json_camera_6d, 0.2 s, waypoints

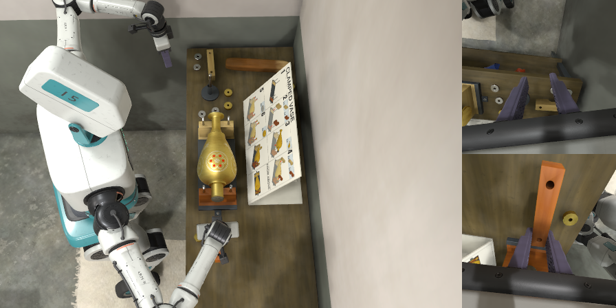R -49 250 1756, -5 7 100, -100 6 -6, 25. L -240 -356 1920, 6 41 91, -29 -86 41, 43. Base. Camera 1769, 2 -41 -91
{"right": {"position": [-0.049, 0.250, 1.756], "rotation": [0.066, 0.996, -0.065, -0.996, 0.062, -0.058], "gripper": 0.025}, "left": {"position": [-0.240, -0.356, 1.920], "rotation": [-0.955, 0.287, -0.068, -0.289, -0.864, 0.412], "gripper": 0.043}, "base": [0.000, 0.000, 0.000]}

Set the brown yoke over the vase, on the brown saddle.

{"right": {"position": [-0.025, 0.218, 1.727], "rotation": [-0.171, 0.978, -0.118, -0.985, -0.169, 0.030], "gripper": 0.000}, "left": {"position": [-0.201, -0.358, 1.939], "rotation": [-0.820, 0.535, -0.204, -0.571, -0.736, 0.364], "gripper": 0.043}, "base": [0.000, 0.000, 0.000]}
